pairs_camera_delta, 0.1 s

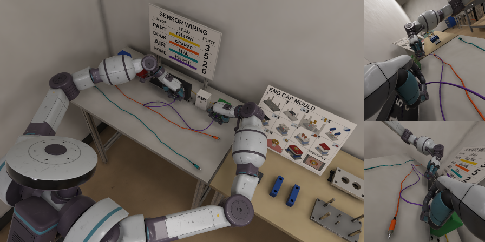R 171 -12 1408, -23 39 89, -74 -66 11, 0, tips 24 47 132, 28 66 136, 9 56 79. L -27 -121 1478, 22 64 73, -87 -21 44, 0, tips 24 -46 133, 27 -67 135, 9 -55 84. Base. Camera 1183, 5 -59 -80

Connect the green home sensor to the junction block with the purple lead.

R: position x=+4 y=+2 z=+16 rotation rx=-1.8 ry=-0.5 rz=+0.3 grip=+1 thumb thumb_x=+1 thumb_y=+6 thumb_z=-3 index index_x=+1 index_y=-6 index_z=-4 middle middle_x=+0 middle_y=+0 middle_z=+0 | L: position x=+3 y=+1 z=+13 rotation rx=-0.5 ry=-1.0 rz=+0.5 thumb thumb_x=+1 thumb_y=-4 thumb_z=-1 index index_x=+0 index_y=+4 index_z=-2 middle middle_x=+0 middle_y=+0 middle_z=+1 | base forward=+0 left=+0 turn_left=+0.0
